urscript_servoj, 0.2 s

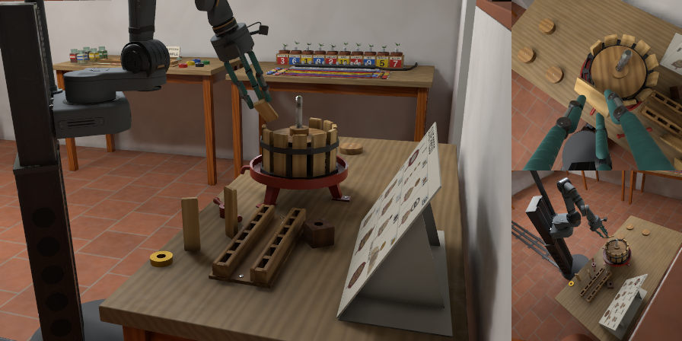R joints 13 33 -4 133 20 44 62, 488 -189 271, 42 2 -91, 55 -80 24, 42. Torso joints 734. Base. Camera 12 -1556 556, 30 90 -32, 95 -33 -2
servoj([0.2342, 0.5758, -0.0661, 2.3282, 0.3490, 0.7618, 1.0819])
rq_move(172)
set_torso([0.734])
set_base([0.000, 0.000, 0.0000])

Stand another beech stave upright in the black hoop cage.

servoj([0.0194, 0.6403, -0.0707, 2.2776, 0.0683, 0.6471, 1.3768])
rq_move(193)
set_base([0.000, 0.000, 0.0003])
